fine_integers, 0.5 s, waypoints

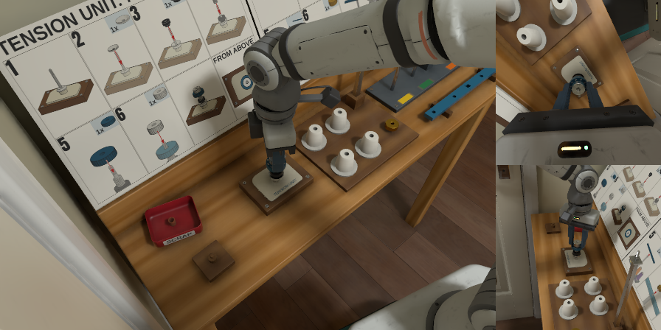R 457 175 92, -1 -1 -100, -95 30 0, 31. Camera 53 380 676, 56 -21 -80, -41 -91 -6
45713,17529,9239,18541,-25246,35,3054

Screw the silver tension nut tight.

45725,17482,9318,29034,-11800,-96,3054
